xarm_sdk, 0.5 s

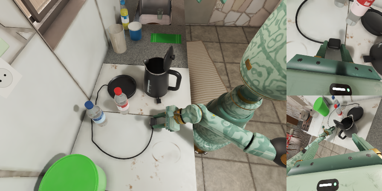R 391 -88 450, 48 61 -64, 51 -78 -36, 110. L 561 269 50, 78 2 -62, 3 -100 0, 42. Camera 566 522 724, 10 -51 -86, -99 -12 -4
right.set_servo_cartesian([391.4, -88.4, 449.9, -150.3, -43.0, 12.1])
right.set_gripper_position(850)
left.set_servo_cartesian([560.8, 268.7, 49.9, -179.8, -51.4, 1.2])
left.set_gripper_position(323)

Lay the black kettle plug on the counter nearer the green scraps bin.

right.set_servo_cartesian([391.2, -88.1, 450.0, -150.3, -43.0, 12.1])
left.set_servo_cartesian([564.9, 274.0, 66.7, -179.6, -51.4, 1.2])
left.set_gripper_position(254)
